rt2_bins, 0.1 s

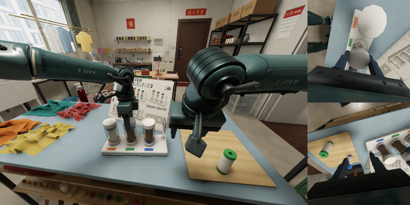R 339 -125 203, 33 -7 -94, 20 98 0, 63. L 484 65 143, 0 0 -100, 100 -5 0, 55. Base. Head -5 28. Camera 120 -9 433, 88 -8 -46, -9 -100 0

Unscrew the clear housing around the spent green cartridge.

0 128 128 128 128 128 128 108 127 128 128 128 128 129 93 128 128 128 128 128
